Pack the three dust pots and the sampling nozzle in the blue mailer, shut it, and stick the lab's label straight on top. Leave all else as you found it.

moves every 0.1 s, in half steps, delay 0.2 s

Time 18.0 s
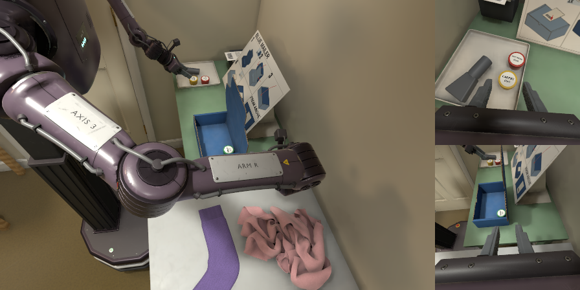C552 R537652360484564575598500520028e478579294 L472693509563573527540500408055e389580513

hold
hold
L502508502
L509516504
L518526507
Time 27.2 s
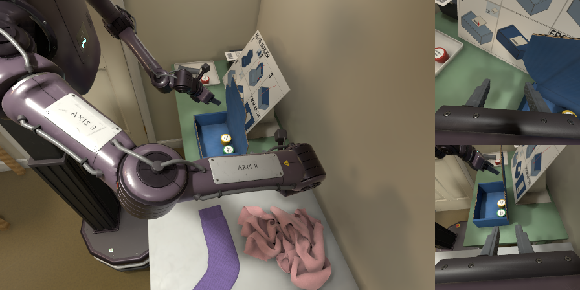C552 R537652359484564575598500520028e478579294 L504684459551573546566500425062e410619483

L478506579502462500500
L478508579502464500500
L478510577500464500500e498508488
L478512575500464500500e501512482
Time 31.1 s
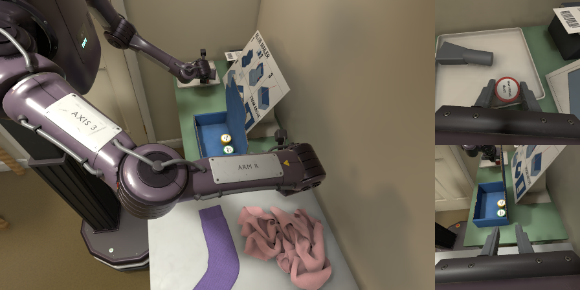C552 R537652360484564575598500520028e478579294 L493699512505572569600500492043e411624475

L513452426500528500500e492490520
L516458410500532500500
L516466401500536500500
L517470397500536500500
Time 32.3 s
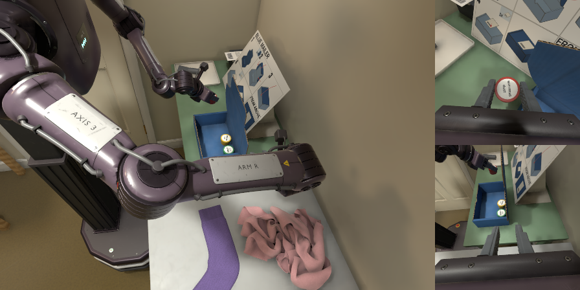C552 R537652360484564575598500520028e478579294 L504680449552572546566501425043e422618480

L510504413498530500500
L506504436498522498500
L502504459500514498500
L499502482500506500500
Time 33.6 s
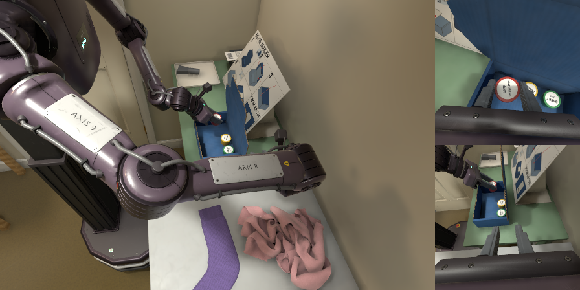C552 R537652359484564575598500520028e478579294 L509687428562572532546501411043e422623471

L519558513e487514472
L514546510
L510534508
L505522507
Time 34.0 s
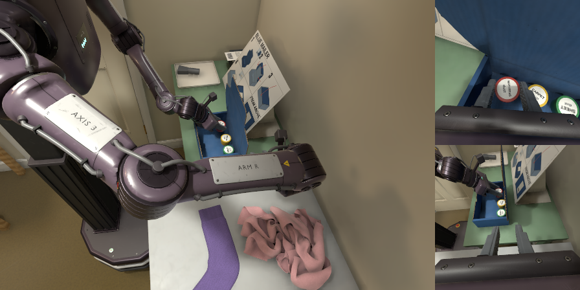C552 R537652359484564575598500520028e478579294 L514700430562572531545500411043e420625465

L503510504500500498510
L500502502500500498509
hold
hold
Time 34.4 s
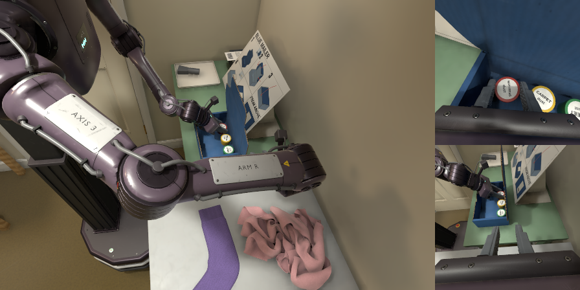C552 R537652359484564575598500520028e478579294 L515703431562572531545500411043e420626464

hold
hold
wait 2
L494488499
L489476496
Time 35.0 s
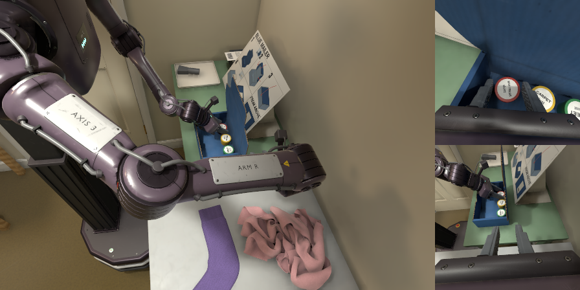C552 R537652359484564575598500520028e478579294 L515703431562572531545500411052e420626464

L480458493
L475442495
L471436509500502502500
L468436526500506502500
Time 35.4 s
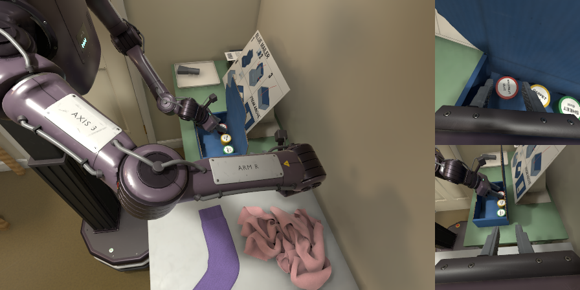C552 R537652359484564575598500520028e478579294 L512696429563572531545500411052e419624469

L467446553500510502500
L465458576499512504503
L464468592499514504500
L464478598498516502500e414450573
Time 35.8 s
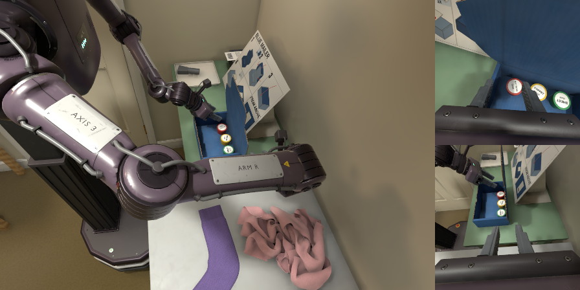C552 R537652359484564575598500520028e478579294 L506684437563573527539500408052e411618485

L462488601498516502500e421440566
L460494599499516504500e438428562
L462498599499516504500
L462504599499516504500
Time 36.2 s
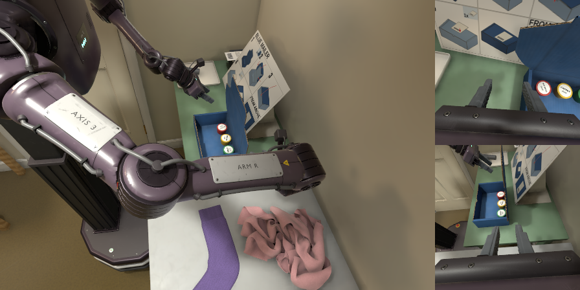C552 R537652360484564575598500520028e478579294 L498680459563575519528500404055e394604501

L462508599501516504500
L462510599501514504500
L462514601499514504500
L462516599499516504500
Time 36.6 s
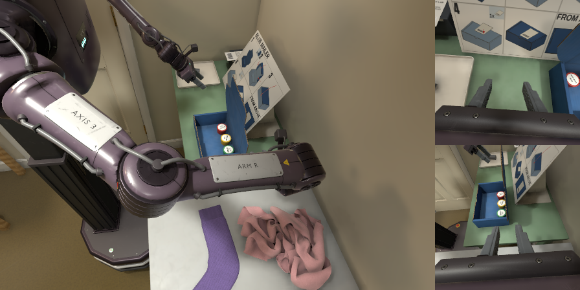C552 R537652360484564575598500520028e478579294 L489681481563577511516501401055e390584512

L462518599499516506500
L461520597499516504500
L461524597501516504500
L461526595501514504500
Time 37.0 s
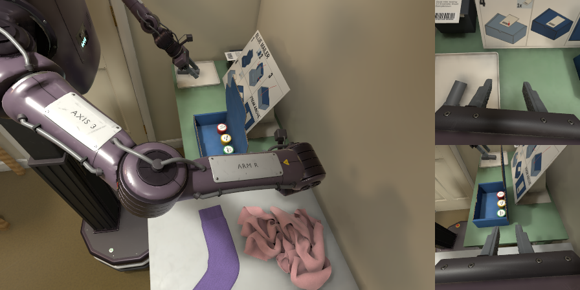C552 R537652360484564575598500520028e478579294 L481685504561579503505500400055e390571516

L463526586499514504500
L467526575501512504500
L478518555500508502500
L484512532500506502500
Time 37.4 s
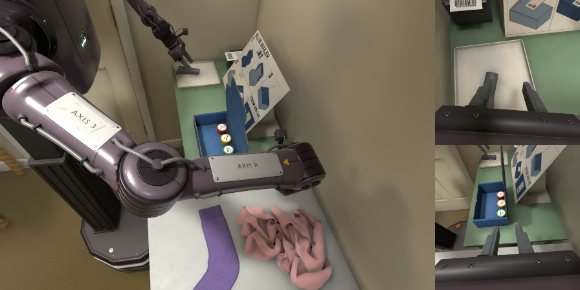C552 R537652360484564575598500520028e478579294 L473691524558581496493500400055e390573515

L492504514
L496500503
hold
hold
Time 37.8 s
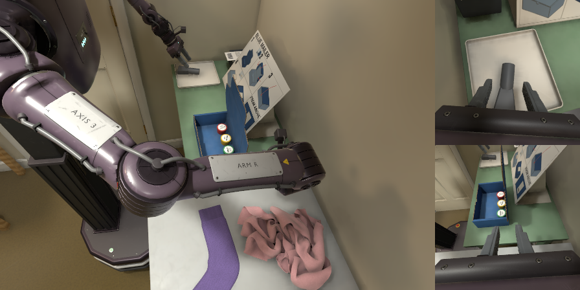C552 R537652360484564575598500520028e478579294 L471694531557582494489500401055e390575515

hold
hold
L499496496
L499496494
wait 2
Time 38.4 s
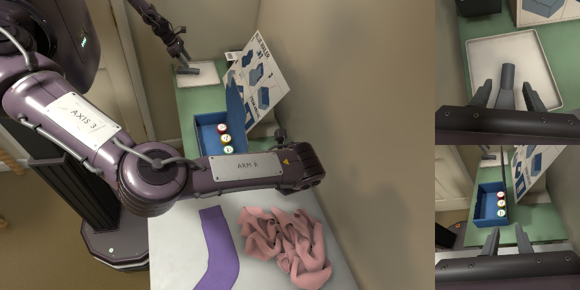C552 R537652360484564575598500520028e478579294 L471694531557582494490500401055e390575515

hold
L504506499
L508518499500502500500
L513528495
L520534496
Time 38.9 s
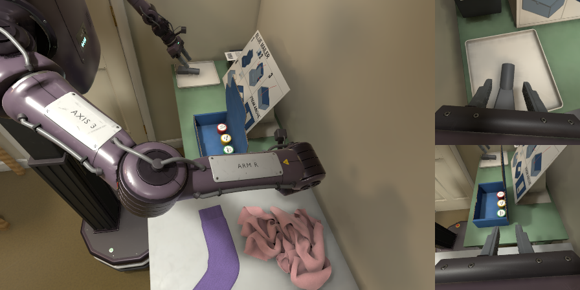C552 R537652360484564575598500520028e478579294 L472695531557582494489500401055e391578514

L519532494
L515526495
L509518496
L506510497
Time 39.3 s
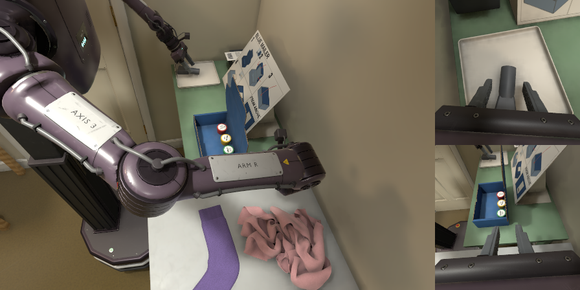C552 R537652360484564575598500520028e478579294 L476703530557582493489500401055e393587511

L502504500
L500500498
hold
L498498498500500500463
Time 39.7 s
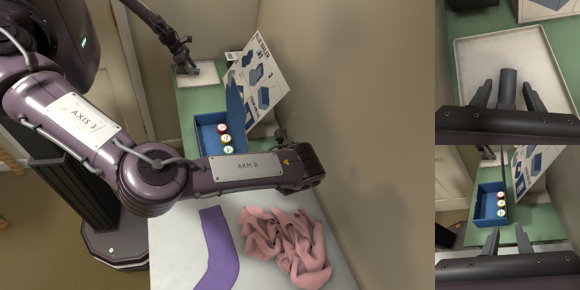C552 R537652360484564575598500520028e478579294 L477705530557582493489500401055e394590510

L498498498
hold
hold
hold
hold
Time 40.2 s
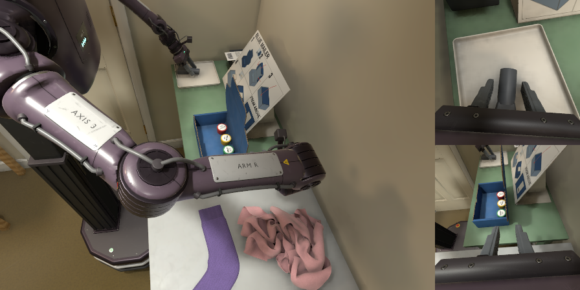C552 R537652360484564575598500520028e478579294 L477705530557582493489500401035e394590510

hold
hold
L497488496
L499478494500502500500
L503466481500506500500
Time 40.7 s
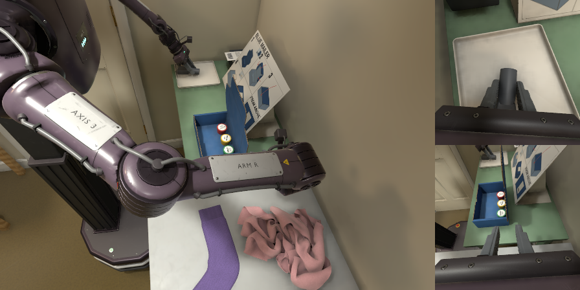C552 R537652360484564575598500520028e478579294 L477705530557582493489500401030e394589510

L507458464500512500500
L513456439500520500500
L517458415500528500500
L518464403500532500500
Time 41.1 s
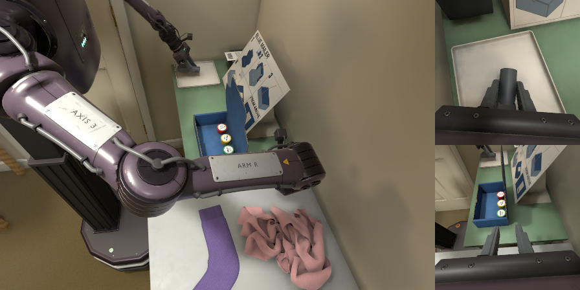C552 R537652360484564575598500520028e478579294 L479698524556582489482500402030e393582513

L521470394500536498500
L522472392500536498500
L522474390498536500500
L520478390500536500500
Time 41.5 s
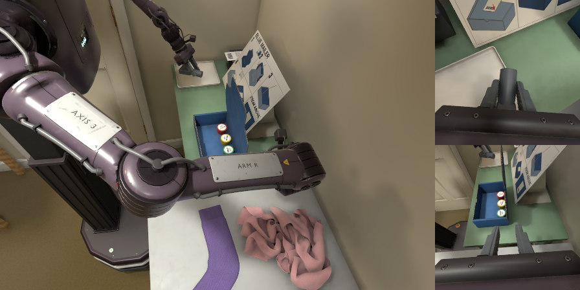C552 R537652360484564575598500520028e478579294 L484691503552582476458500409030e394579514

L521480392500536500500
L521480392500536500500
L522482390500536500500
L521486392500534500500
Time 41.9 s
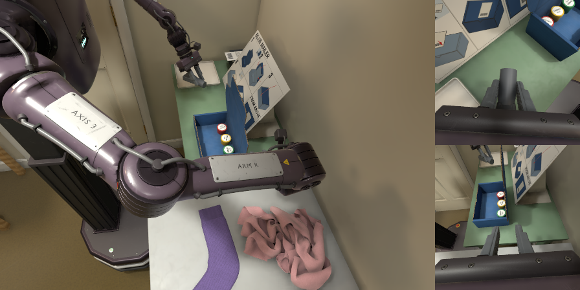C552 R537652360484564575598500520028e478579294 L489686479544582462434500425030e399584513

L521486392500534500500
L521488392500536502500
L521488392500536502500
L519490393500534500500
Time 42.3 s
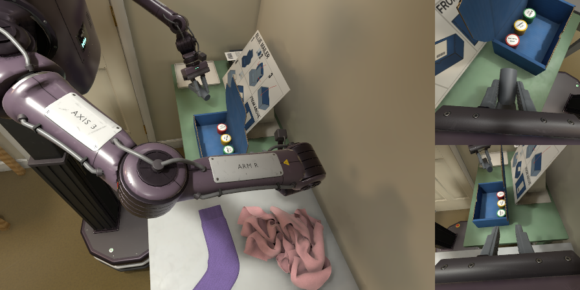C552 R537652360484564575598500520028e478579294 L494683454532582452416500445030e409593508

L519494393500534500500
L519496395500536500500e579540443
L519498395500536500500
L516502403500532500500
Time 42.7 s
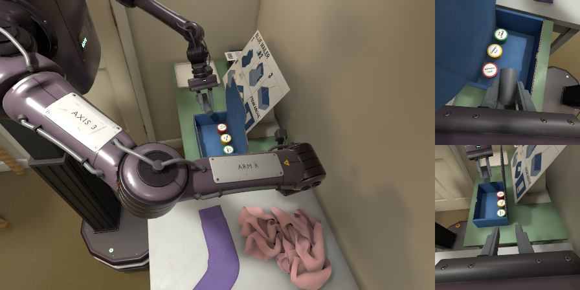C552 R537652360484564575598500520028e478579294 L499682431517582445405500470030e425602498

L515504416500528500500
L509504439500520500500
L505502462500512500500
L501500484500506500500
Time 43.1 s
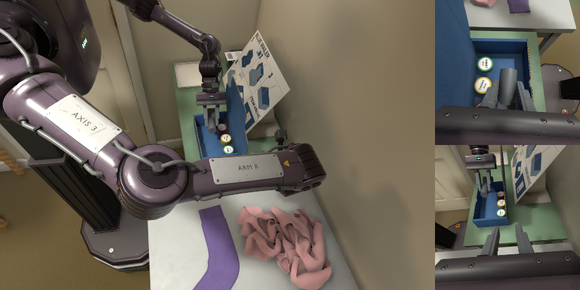C552 R537652359484564575598500520028e478579294 L503683410504582443400500493030e439605485

hold
hold
hold
hold
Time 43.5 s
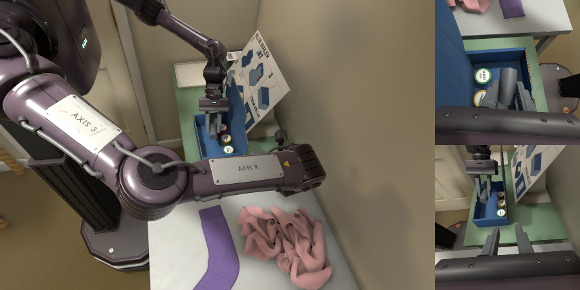C552 R537652359484564575598500520028e477579293 L503683407501582443400500497030e441606483

L498500502
hold
hold
L496498503
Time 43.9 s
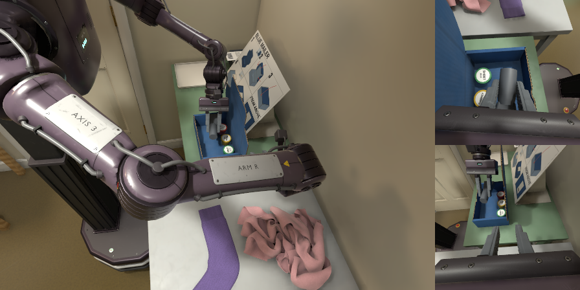C552 R537652359484564575598500520028e478579294 L503683407501582443400500497030e441606483

hold
hold
R496498501 L498510498
L499524496
L499542492
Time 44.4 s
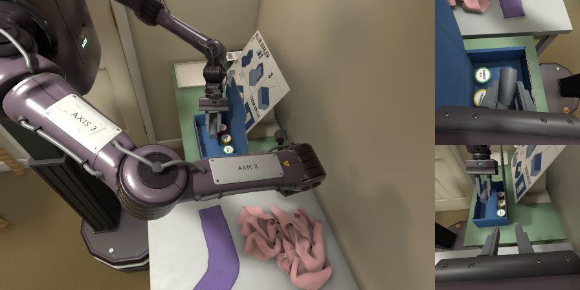C552 R537652360484564575598500520028e478579294 L503684407501582443400500497030e441606483

L497558493
L496562491e514510469
L499558492e521500472
L499548494e524494475
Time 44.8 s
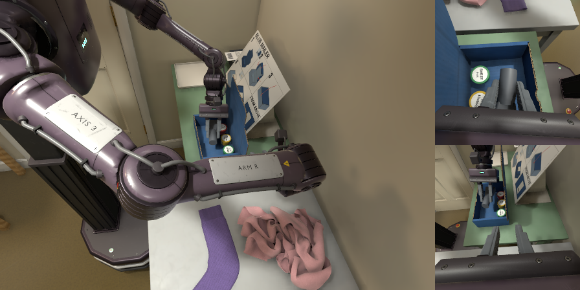C552 R537652359484564575598500520028e478579294 L503695405501582443400499497030e443608478

L499534496500500498500e521494480
L498522498e513496483
L498510500500500500511e510496488
L496510503e508498490
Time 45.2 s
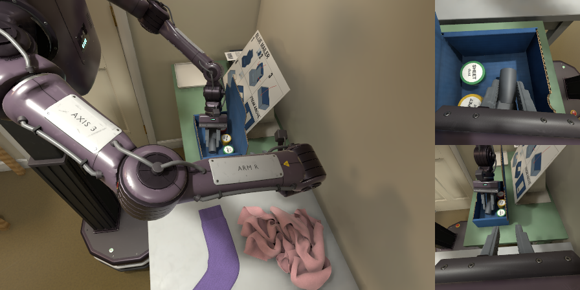C552 R537652359484564575598500520028e478579294 L504704403502582442400500498030e446607474

Le504500491
hold
hold
hold
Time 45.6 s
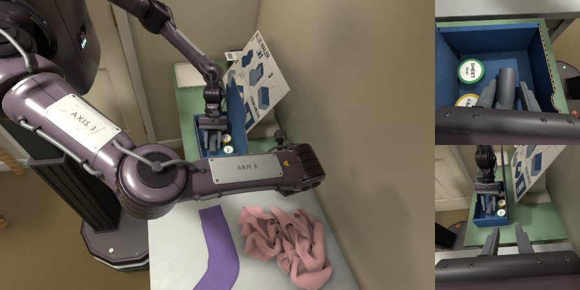C552 R537652359484564575598500520028e478579294 L504706404501582442400500497041e447607473

hold
hold
hold
L498488502
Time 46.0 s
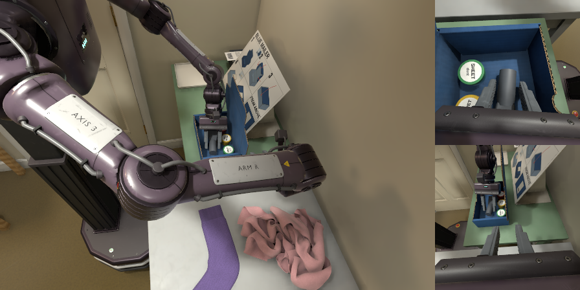C552 R537652359484564575598500520028e478579294 L504706404501582443400500497041e447607474

L497472505e505484517
L498454509e508470531
L494440509e507460539
L484428511498498498500e497464547
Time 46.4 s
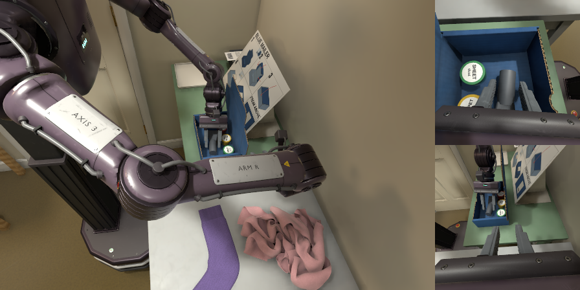C552 R537652359484564575598500520028e478579294 L504702404501582443400500497041e447604478

L472420511496498499500
L457416510496498499500
L447414512494498499497
L442414515492496501500
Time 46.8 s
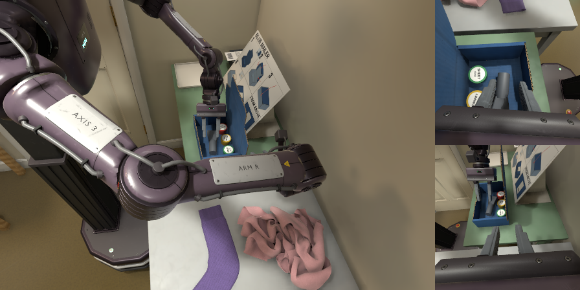C552 R537652359484564575598500520028e478579294 L499685406503581442400501496041e442596491

L440414517492496501500
L443414523494496499500
L446414528494496499496
L452416539492498501500
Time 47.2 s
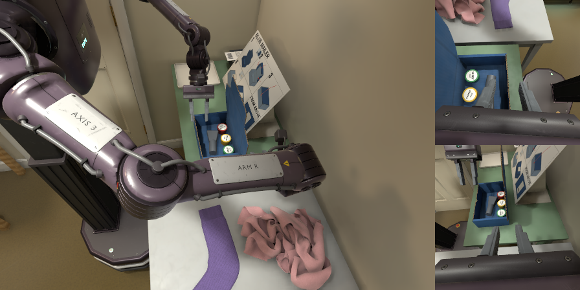C552 R537652359484564575598500520028e478579294 L487666410505578438400501493038e430588505

L461418550492498501500
R496500503 L477428563492496500500
R495502505 L494440574492496500495
R494508511e505496507 L515460581492496500500
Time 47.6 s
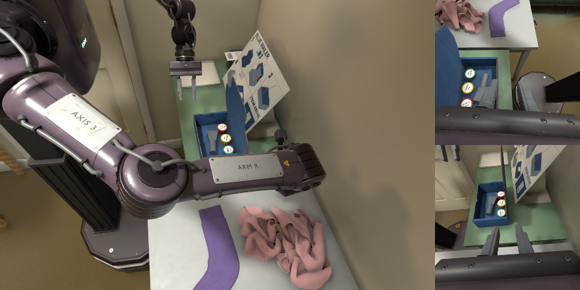C552 R537652360484564575598500520028e478579294 L478648420507575435401501490035e415576514

R492516520e505496507 L534480583494496499500
R491524528e506502511 L552502580494496499500
R488530535e505508513 L563522574492496500500
R488530535e505510515 L567536567494496499500
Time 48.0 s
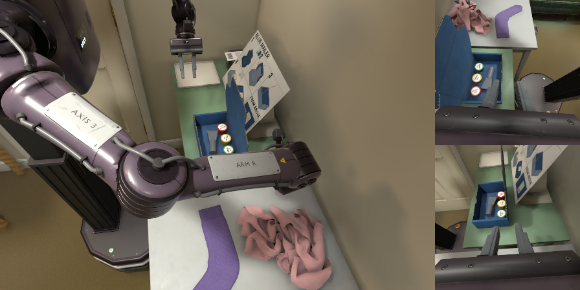C552 R536655363484564575598500521028e478579295 L483641438510572431401501486030e410570516

R488528533500500498500e505508515 L570544558494496499500
R488520525 L570550550494496499500
R490514514 L569556544496496499500
R495506505 L565554535496496499500
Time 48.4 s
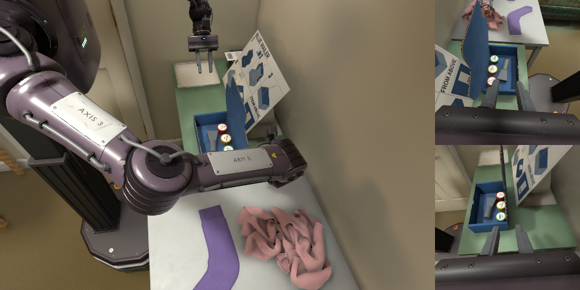C552 R534661371484564575598500521028e479581297 L499649452513567427401500483030e420576513

L558546528496496499500
L543534521
L525522514500496500500
L509510506
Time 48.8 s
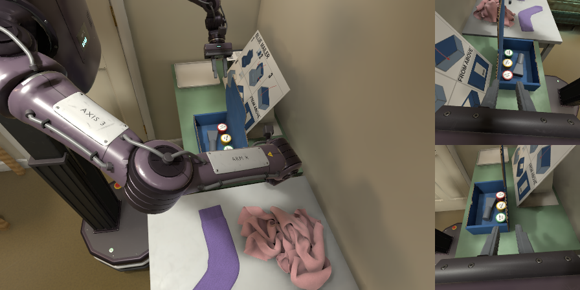C552 R534663372484565575598500521028e478581297 L513661460515564425402500481030e434582505

hold
hold
L498498498
hold
